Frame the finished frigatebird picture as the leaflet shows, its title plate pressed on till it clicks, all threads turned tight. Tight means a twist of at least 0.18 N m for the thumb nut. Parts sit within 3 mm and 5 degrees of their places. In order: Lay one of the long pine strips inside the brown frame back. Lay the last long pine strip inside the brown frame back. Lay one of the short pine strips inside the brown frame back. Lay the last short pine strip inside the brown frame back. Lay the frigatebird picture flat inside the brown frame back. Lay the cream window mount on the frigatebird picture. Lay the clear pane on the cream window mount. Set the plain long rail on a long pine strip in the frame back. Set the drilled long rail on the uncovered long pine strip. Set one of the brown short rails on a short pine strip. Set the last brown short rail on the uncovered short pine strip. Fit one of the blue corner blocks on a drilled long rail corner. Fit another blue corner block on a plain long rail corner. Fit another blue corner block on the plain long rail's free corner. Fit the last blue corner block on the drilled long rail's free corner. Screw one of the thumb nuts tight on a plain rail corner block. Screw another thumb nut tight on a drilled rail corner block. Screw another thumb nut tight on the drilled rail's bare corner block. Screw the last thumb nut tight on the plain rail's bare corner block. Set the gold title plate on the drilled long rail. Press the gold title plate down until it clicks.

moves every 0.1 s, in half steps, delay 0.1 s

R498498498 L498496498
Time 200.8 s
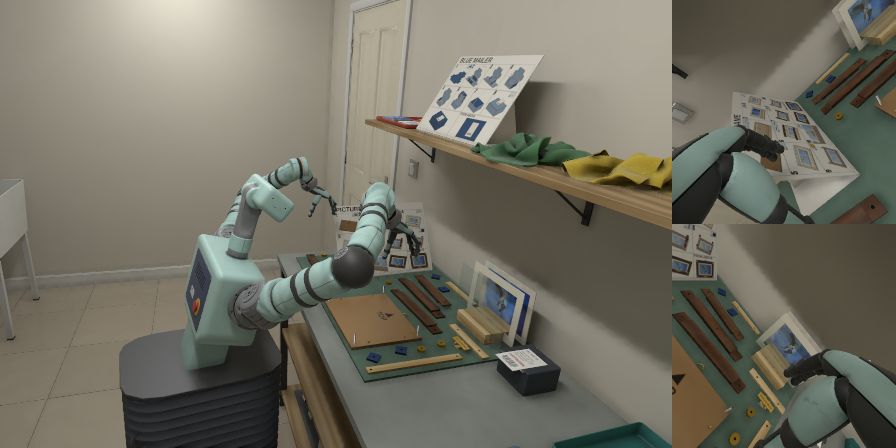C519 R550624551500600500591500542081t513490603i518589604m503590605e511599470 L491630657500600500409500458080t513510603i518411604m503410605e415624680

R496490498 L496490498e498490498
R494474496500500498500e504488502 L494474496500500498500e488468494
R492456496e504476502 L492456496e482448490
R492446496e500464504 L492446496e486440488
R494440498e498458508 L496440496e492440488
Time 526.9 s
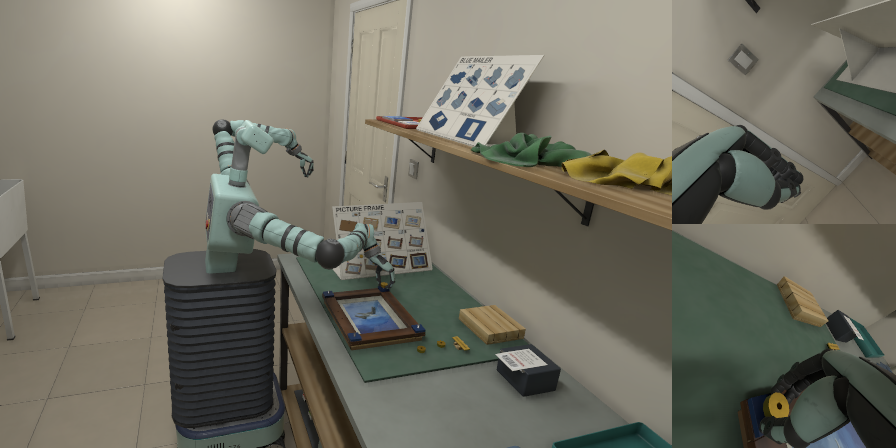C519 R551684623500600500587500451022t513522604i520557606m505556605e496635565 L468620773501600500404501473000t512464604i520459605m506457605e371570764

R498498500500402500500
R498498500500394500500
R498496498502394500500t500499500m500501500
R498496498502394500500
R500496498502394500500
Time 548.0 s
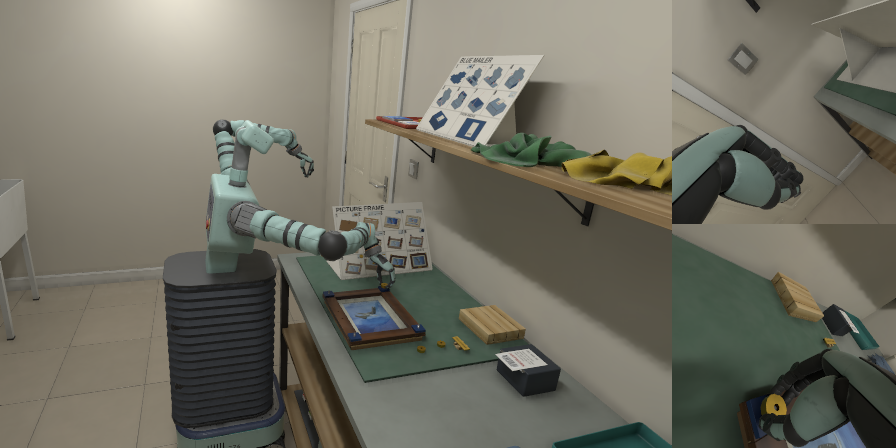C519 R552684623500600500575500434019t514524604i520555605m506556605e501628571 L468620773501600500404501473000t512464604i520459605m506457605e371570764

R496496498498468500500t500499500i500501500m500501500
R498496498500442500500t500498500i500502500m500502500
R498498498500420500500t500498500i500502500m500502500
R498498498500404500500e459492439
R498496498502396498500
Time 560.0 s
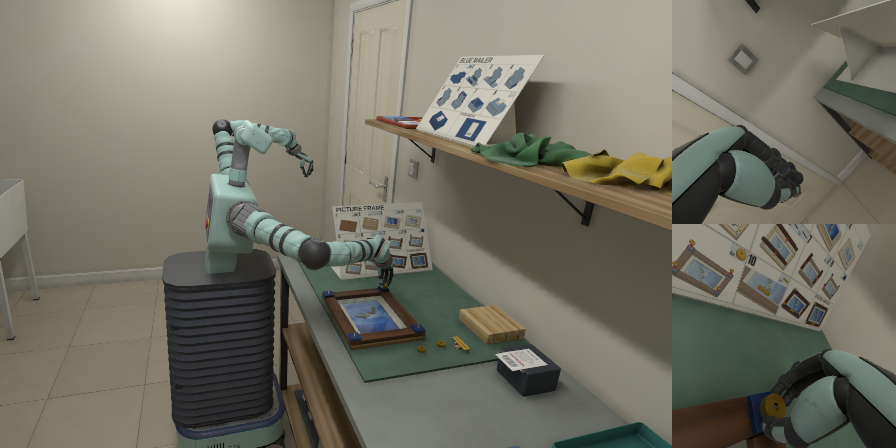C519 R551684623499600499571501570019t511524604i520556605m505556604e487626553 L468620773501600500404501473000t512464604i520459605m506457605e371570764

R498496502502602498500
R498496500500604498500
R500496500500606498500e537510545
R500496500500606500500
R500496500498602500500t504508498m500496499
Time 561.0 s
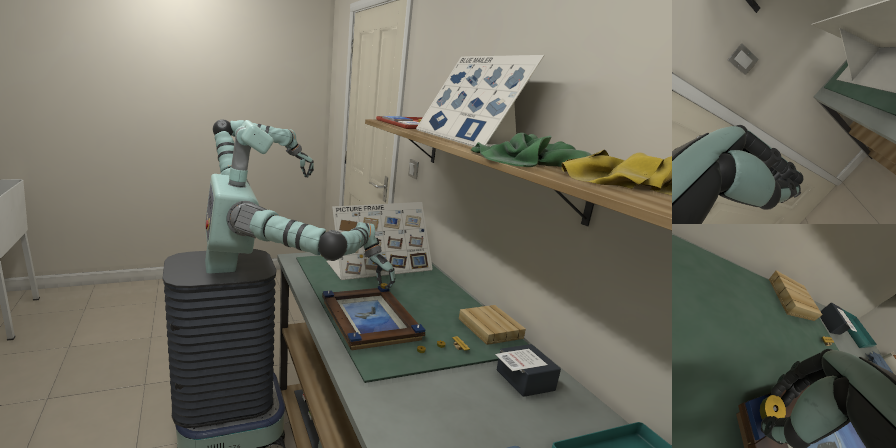C519 R552684623500600500575500434020t512523604i520555604m505555605e501628572 L468620773501600500404501473000t512464604i520459605m506457605e371570764

R498498500500468500500i500501500m500502500
R498498500500442500500t500499500i500502500m500503500
R498498498500420502500t500498500i500503500m500503500
R498496498500404500500t500496500i500504500m500504500
R498496498502396500500t500496500i500502500e457484441
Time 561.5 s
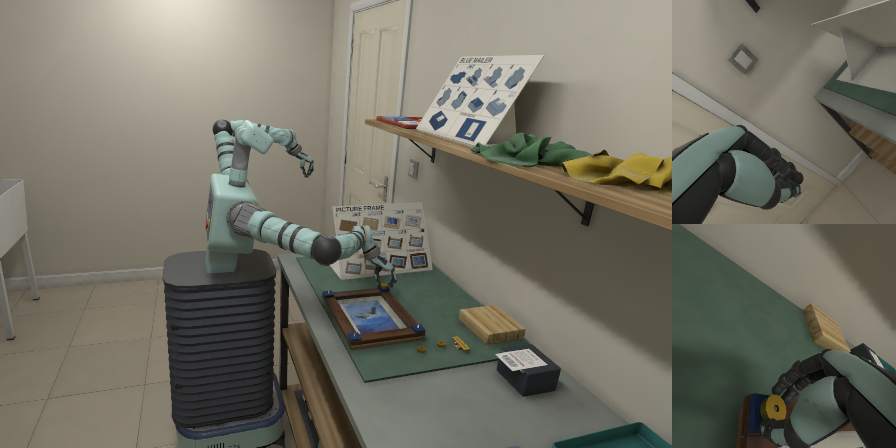C519 R552684623500600499599500487026t512520604i520559605m505559605e494628560 L468620773501600500404501473000t512464604i520459605m506457605e371570764

R498498498502394500500
R498498498502396500500t501498500i500501500
R498496498502398500500i500502500m500501500
R500496498502400500500
R502496498502400500500i500502501
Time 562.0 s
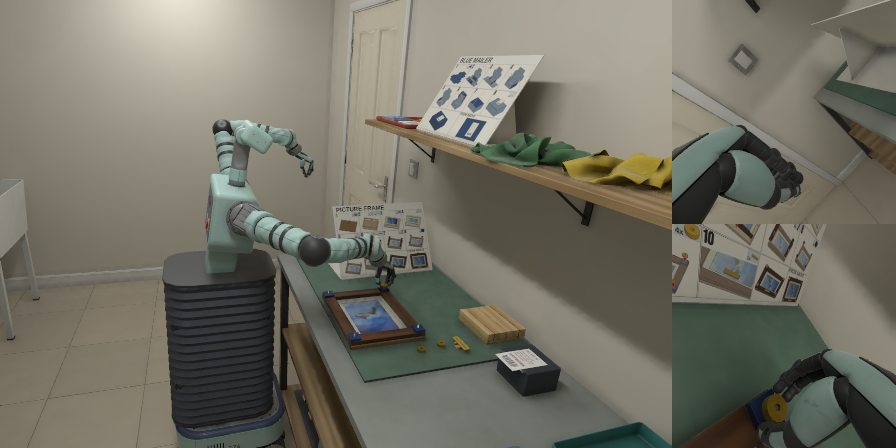C519 R551684623499600499567501575031t512517604i520561605m505562605e488625553 L468620773501600500404501473000t512464604i520459605m506457605e371570764

R500496500502400500500
R498496502502396500500
R498496502502394500500
R498496502502394500500
R498496502500398498500
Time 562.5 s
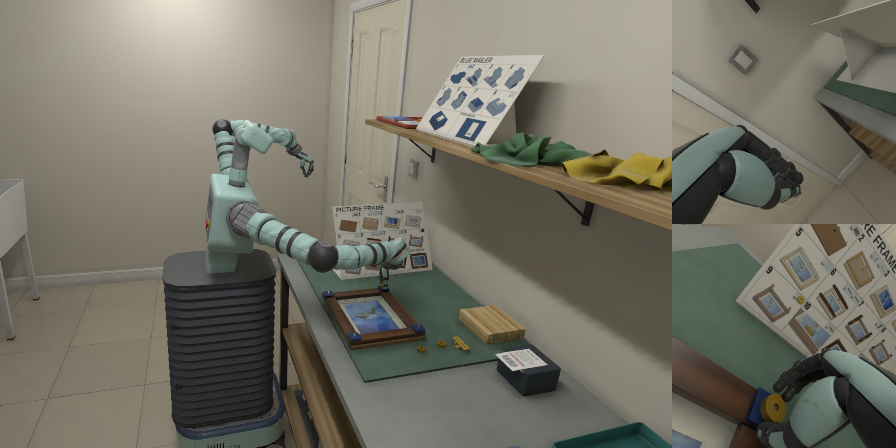C519 R552684623500600501476499597032t512517604i520562606m505562605e497635566 L468620773501600500404501473000t512464604i520459605m506457605e371570764

R496496502498406498500
R496496500498426500500
R498496500498454500500
R498496498496476498500
hold
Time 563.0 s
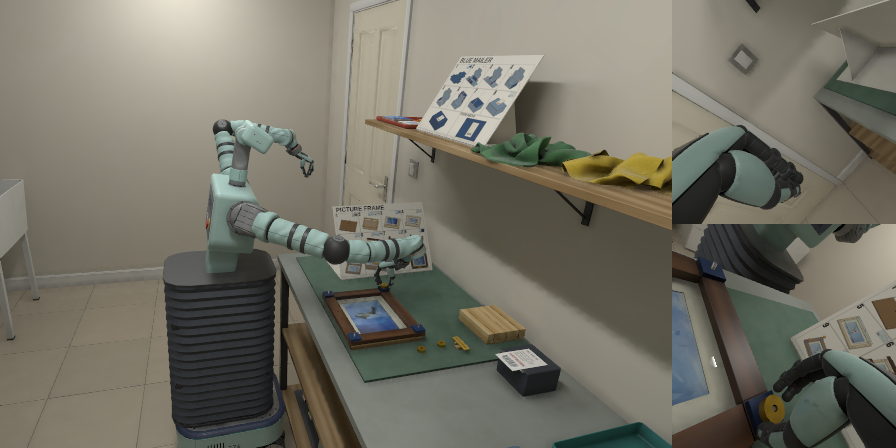C519 R552684623500600501426500568032t512517604i520562606m505562605e504635582 L468620773501600500404501473000t512464604i520459605m506457605e371570764

hold
hold
hold
R496500500
R496502502
hold
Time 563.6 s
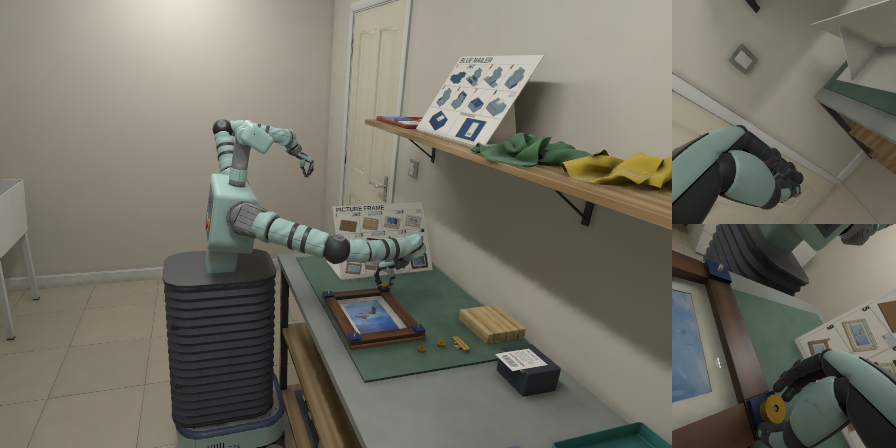C519 R551685623500600500426500567032t512517604i520562606m505562605e504635582 L468620773501600500404501473000t512464604i520459605m506457605e371570764

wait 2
Rt500505501i500494500m500495501
Rt500510501m500490501
Rt500504500i500494499m500493500
Rt500503500i500493500m500494500
Rt501507498i500496499m500498498
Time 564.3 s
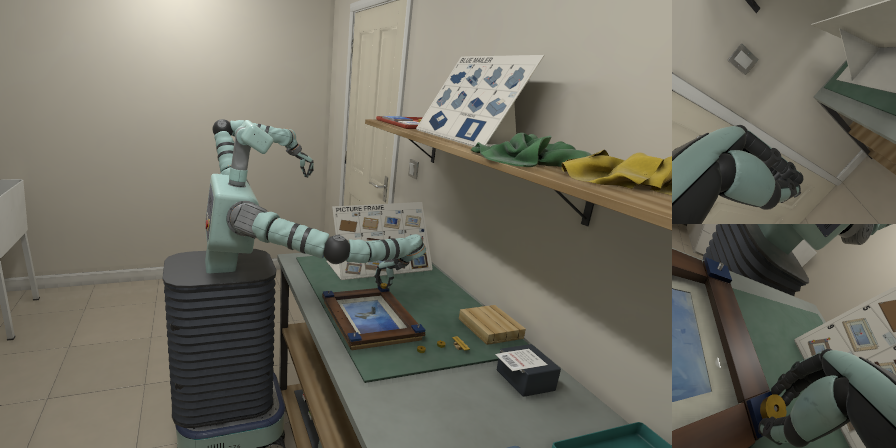C519 R552685623500600500426500567021t512522605i520556605m505555606e504635582 L468620773501600500404501473000t512464604i520459605m506457605e371570764

Rt502516495i499493498m500494497
Rt503525491i498490496m499491495
hold
Rt503524491i498488496m499490496
hold
hold
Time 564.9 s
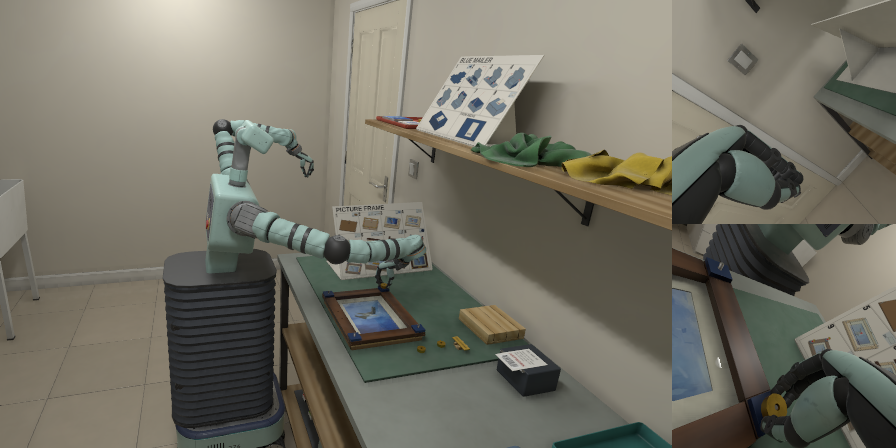C519 R552685623500600500426500567017t512524604i520554605m504553604e504635582 L468620773501600500404501473000t512464604i520459605m506457605e371570764

hold
R496496500500512500500
R496496500500526500500
R496496500502546500500
R496496500502564500500e475498440
R498496500500570500500
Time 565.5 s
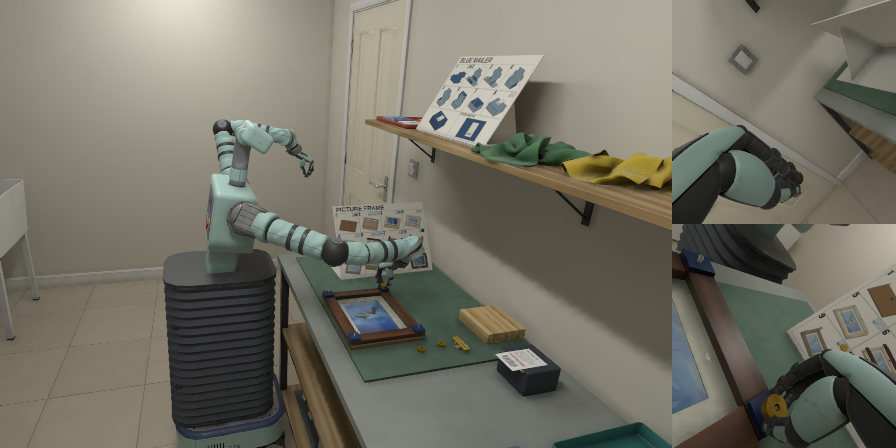C519 R551685623500600500446500584016t510524604i520553605m504553604e500635573 L468620773501600500404501473000t512464604i520459605m506457605e371570764

R498496500500572500500
R498496500502572500500
R498496500502572500500t508523491
R498496500500572498500
R498496500500572498500t511523492
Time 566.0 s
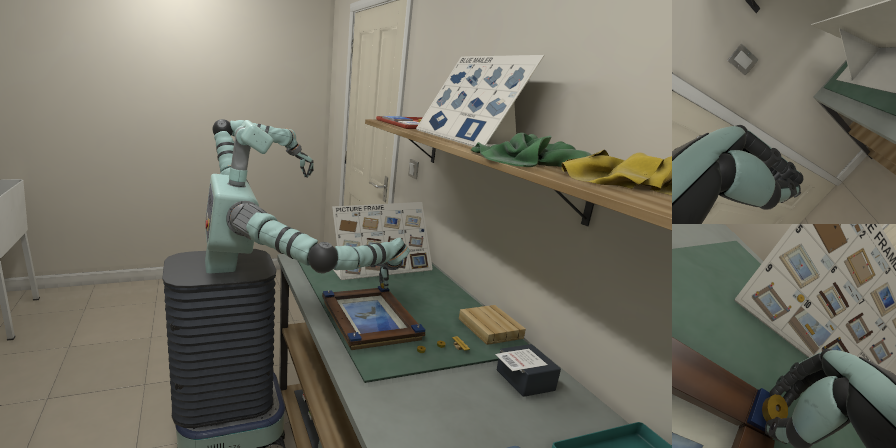C519 R551685623500600500511501599016t507525604i520553605m505554605e491632558 L468620773501600500404501473000t512464604i520459605m506457605e371570764

R498496498502572500500
R498496498502570500500
R498494500502554500500e494470492
R498494500502536500500t512523491
R498496500500518500500
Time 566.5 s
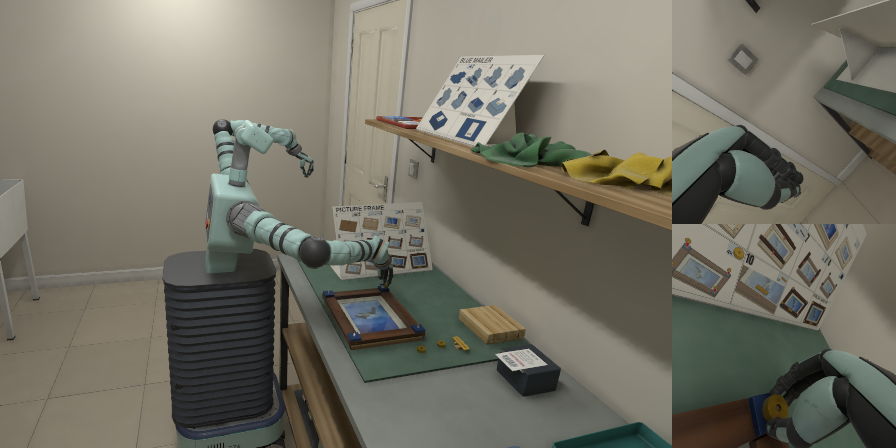C519 R551685623500600501563500577016t506525604i520553605m505555605e488625553 L468620773501600500404501473000t512464604i520459605m506457605e371569764

Rt515523491m500488495
hold
hold
R498494500500514500500t516523491i497489496
R498496500500528500500
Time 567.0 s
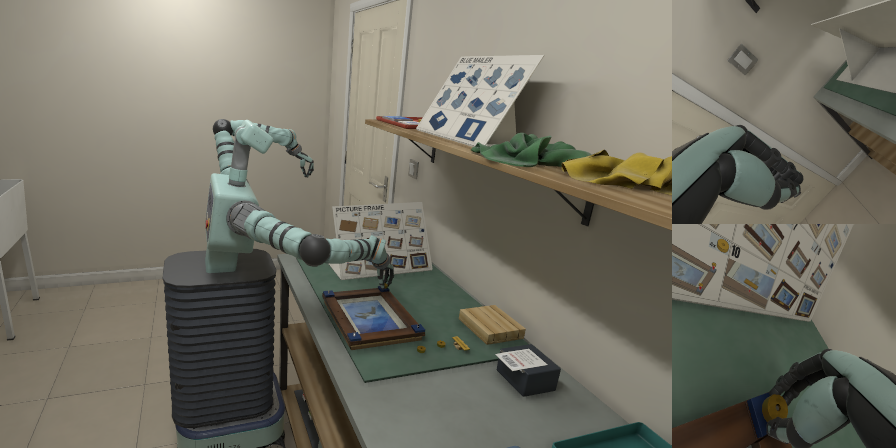C519 R552685623500600501569500572016t506525604i520553605m506555605e488624553 L468620773501600500404501473000t512464604i520459605m506457605e371569764

R498496500498550500500
R496496500498568500500t517524491
R496496500500576500500
R498496498500576500500
R498496500500558498500
